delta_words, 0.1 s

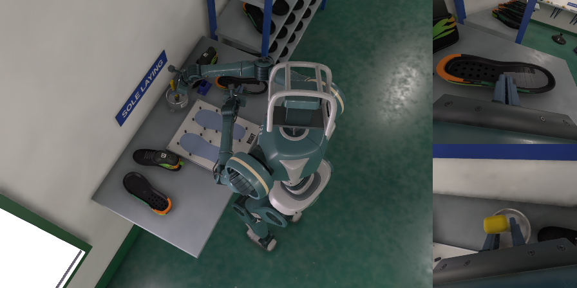R -300 1612 1049, -56 82 10, 16 -1 99, 21. L 16 1681 1093, 26 44 86, 96 1 -30, 2. Base. Camera 1715, -5 90 43, 100 6 0

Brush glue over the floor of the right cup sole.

R away 1 tipaway 0 close 21 L down 8 tipnear 1 open 4
